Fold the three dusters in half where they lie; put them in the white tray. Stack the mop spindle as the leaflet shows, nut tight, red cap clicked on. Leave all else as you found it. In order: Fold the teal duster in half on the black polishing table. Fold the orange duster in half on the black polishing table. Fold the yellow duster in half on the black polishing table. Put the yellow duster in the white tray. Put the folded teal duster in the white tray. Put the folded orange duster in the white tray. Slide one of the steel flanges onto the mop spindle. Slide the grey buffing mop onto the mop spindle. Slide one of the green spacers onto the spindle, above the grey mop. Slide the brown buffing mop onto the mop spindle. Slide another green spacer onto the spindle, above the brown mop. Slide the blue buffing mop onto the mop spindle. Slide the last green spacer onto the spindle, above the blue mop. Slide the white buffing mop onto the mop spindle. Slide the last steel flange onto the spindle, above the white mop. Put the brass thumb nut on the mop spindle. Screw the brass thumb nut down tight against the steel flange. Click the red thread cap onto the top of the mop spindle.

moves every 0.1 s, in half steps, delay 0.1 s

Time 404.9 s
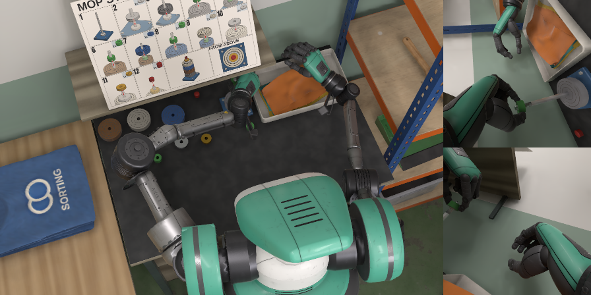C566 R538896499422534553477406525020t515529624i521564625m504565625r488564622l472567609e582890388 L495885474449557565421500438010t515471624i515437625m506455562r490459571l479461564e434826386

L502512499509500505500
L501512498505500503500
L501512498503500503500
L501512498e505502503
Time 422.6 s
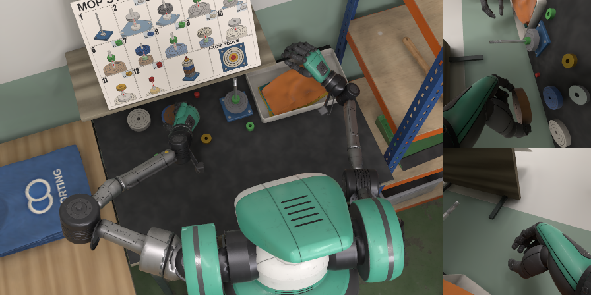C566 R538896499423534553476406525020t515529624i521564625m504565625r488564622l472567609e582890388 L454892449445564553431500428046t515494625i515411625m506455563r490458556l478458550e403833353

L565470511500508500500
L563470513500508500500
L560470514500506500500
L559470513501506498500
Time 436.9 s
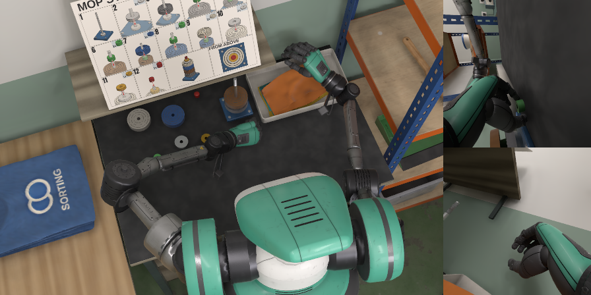C566 R538896499422534553477406525020t515529624i521564625m504565625r488564622l472567609e582890388 L505927454505565576400500507014t515474624i515433625m506456574r490460566l478461559e422849378

Lt500497500i500504500m500500501r500500501l501500500
Lt500499501i500501501m500500501r500500501
Lt500499500i500501500m500500501r500500501
Lt501493498i501506498m500500497r500500497l500499498
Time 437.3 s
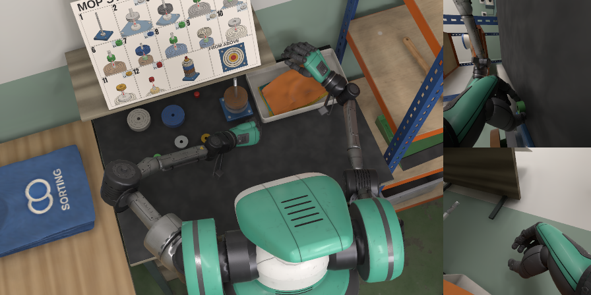C566 R538896499422534553477406525020t515529624i521564625m504565625r488564622l472567609e582890388 L505926454505565576400500507012t515473625i515434625m507456574r490460566l479461559e422849378

Lt501488496i502511496l501500497
Lm500500497r500500497l501500497
Lt501487497i502512497m500500497r500500497l501500497
Li501512497m500500497r500500497
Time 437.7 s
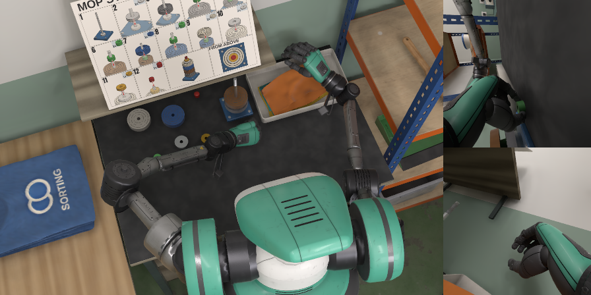C566 R538896499422534553477406525020t515529624i521564625m504565625r488564622l472567609e582890388 L505927454505565576400500507010t515471624i516435624m507456570r490460562l479461556e422849378

Lm500500497r500500497l500500498
Lm500500497r500499497l500500498
hold
Lm500500497r500499498l500499498
hold
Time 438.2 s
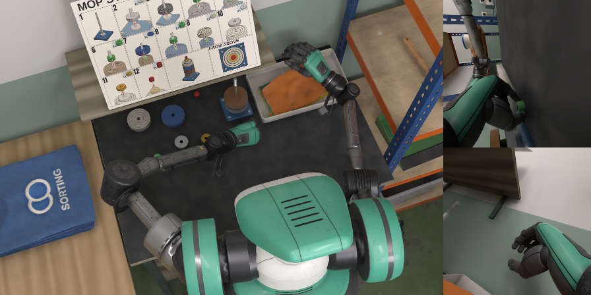C566 R538896499422534553477406525020t515529624i521564625m504565625r488564622l472567609e582890388 L505927454505565576400500507010t515471624i515435625m507456566r490459558l479460553e422849378

Lm500500497r500499498
hold
Lm500499499r499499499l500499499
hold
L501488498
L501466496r500498499l500499500
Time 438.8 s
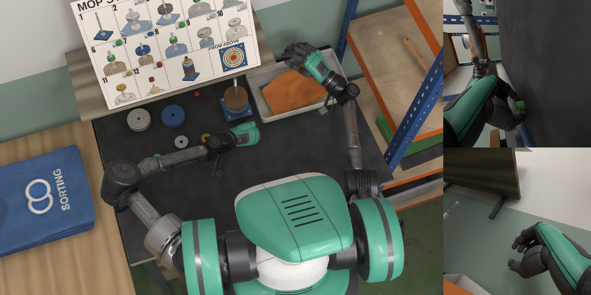C566 R538896499422534553477406525020t515529624i521564625m504565625r488564622l472567609e582890388 L505926454505565576400500507010t515471624i515435625m507455563r490458556l478459551e422848378

L501450496500498500500
L499444498500496500500
L499444498500492500500
L500446500500486500500
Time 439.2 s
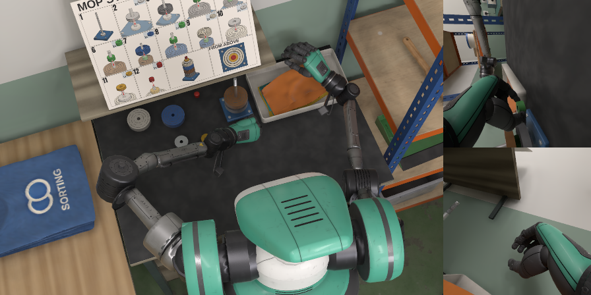C566 R538896499422534553477406525020t515529624i521564625m504565625r488564622l472567609e582890388 L505916453504564576400500505010t515471624i515435625m507455563r490457556l478458551e421838378

L500448500500480500500
L500448500500476500500e513446506
L499448502498474499500e519444507
L499448504498472499500e517448505
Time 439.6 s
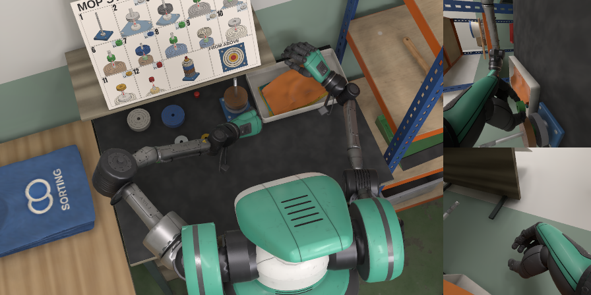C566 R538896499422534553477406525020t515529624i521564625m504565625r488564622l472567609e582890388 L504905454492564576401501489010t515471624i515435625m507455563r490457556l478458551e423827379

L497446505500472500500e519450505
L494444507499474502500e520454501
L493442513499474502500e515466500
L493444519500474500500e511472499
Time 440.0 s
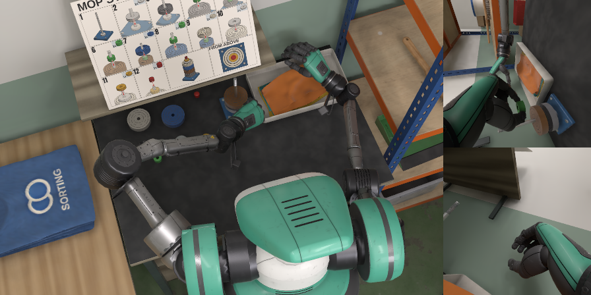C566 R538896499422534553477406525020t515529624i521564625m504565625r488564622l472567609e582890389 L502893455477564573405501469010t515471624i515435625m507455563r490457556l478458551e426817379

L494446523500474500500e520470503
L491452525500476500500
L493460527500476500500
L492470531500476500500
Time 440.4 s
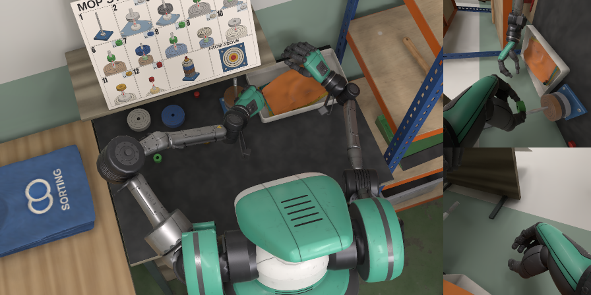C566 R538896499422534553476406525020t515529624i521564625m504565625r488564622l472567609e582890388 L500882460464565567412501452010t515471624i515435625m507455563r490457556l478458551e430812380

L493478535500478500500
L491484541500482500500
L490492547499488502500e524494512
L487500550e518500511
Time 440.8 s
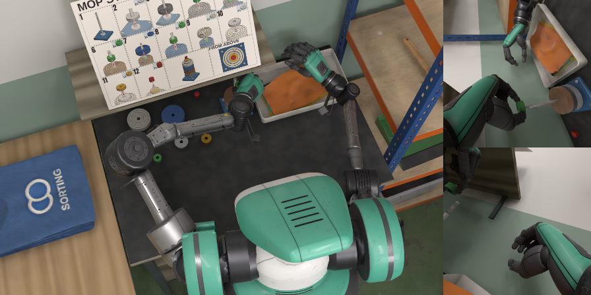C566 R538896499423534553477406525020t515529624i521564625m504565625r488564622l472567609e582890388 L498878468454565561420501439010t515471624i515435625m507455563r490457556l478458551e436810383

L488502538e510506509
L493504517e505506505
hold
L500498500
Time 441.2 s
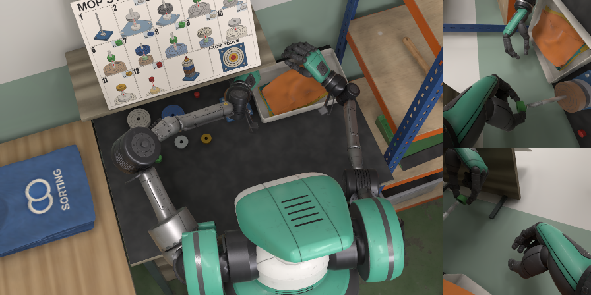C566 R538896499422534553476406525020t515529624i521564625m504565625r488564622l472567609e582890388 L496878474453564560421500439010t515471624i515435625m507455563r490457556l478458551e438811384

hold
L501498498501500498500
L499500496
L500502494
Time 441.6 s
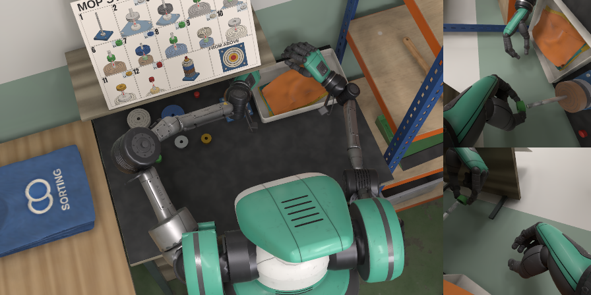C566 R538896499422534553477406525020t515529624i521564625m504565625r488564622l472567609e582890388 L496878474454565561421501439010t515471624i515435625m507455563r490457556l478458551e437811384

L500500494
L499500496
hold
hold
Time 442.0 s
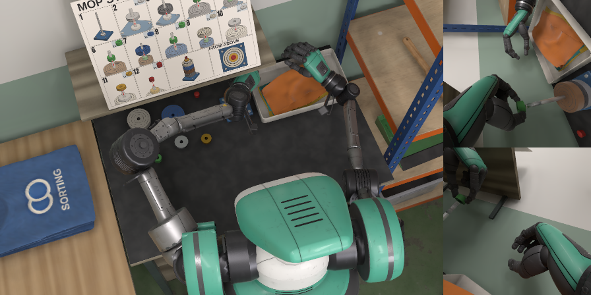C566 R538896499422534553477406525020t515529624i521564625m504565625r488564622l472567609e582890388 L495879473454565561421501439010t515471624i515435625m507455563r490457556l478458551e437811384

hold
L501502498
L501506498
L500510500
L500510500
L500512500
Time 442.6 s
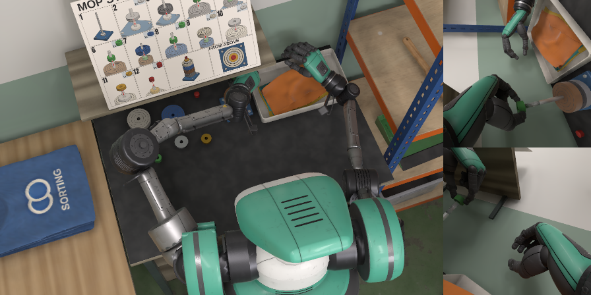C566 R538896499422534553477406525020t515529624i521564625m504565625r488564622l472567609e582890388 L495880473454565561421501439010t515471624i515435625m507455563r490457556l478458551e437812384

L500512500
L500510500
L501510498
L501508498
